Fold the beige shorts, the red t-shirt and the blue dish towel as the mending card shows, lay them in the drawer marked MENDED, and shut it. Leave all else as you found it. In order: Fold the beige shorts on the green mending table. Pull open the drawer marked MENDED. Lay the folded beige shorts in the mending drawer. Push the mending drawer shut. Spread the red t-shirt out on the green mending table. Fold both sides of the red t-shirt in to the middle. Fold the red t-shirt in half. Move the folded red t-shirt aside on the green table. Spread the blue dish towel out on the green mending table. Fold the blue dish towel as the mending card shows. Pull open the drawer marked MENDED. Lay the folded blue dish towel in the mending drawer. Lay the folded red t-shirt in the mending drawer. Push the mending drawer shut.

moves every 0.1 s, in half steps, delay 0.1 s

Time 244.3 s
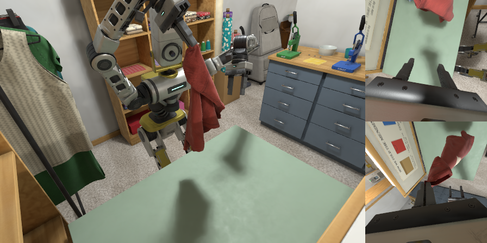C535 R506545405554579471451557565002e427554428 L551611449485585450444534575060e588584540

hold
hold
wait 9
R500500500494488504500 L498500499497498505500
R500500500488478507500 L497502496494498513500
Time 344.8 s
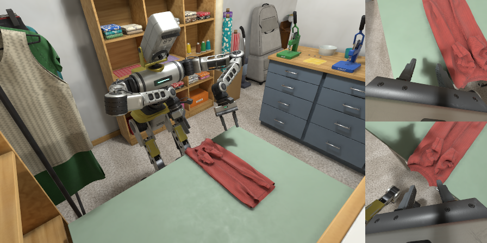C535 R497667462542587475497474403053e428599424 L552668463525581447403524492051e575607552

R491502478484476495505 L463502510499534482505
R493500480484476495500 L464502511498534483500
R491502478484476495503 L464502511498534483503
R491502478484476495500 L464500511499534482500
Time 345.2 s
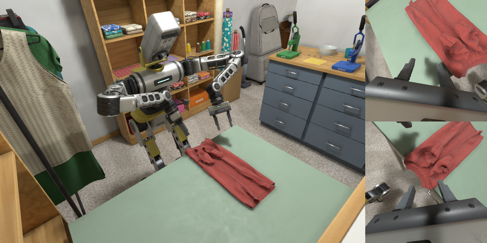C535 R495668458549583473513462408061e421599423 L544668465521577440408537516059e575607553

R491502478485476496500 L463500510499534482503
R493502480485476496500 L464500508498534483500e497494498
R491502478484476495504 L464502508498534483503e498492499
R491502478484476495500 L464502511499534482500
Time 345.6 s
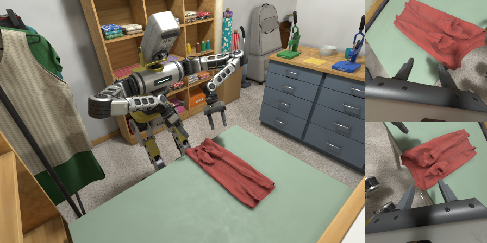C535 R494668454556579473526453416065e414600422 L537668467516574435419548534065e575607553

R491502478484476495503 L463502512499534482503
R493502480485476496500 L464500511498534483500
R493502480485476496500 L464502508498534483500
R492500477484476495500e445522504 L464502508499534482500
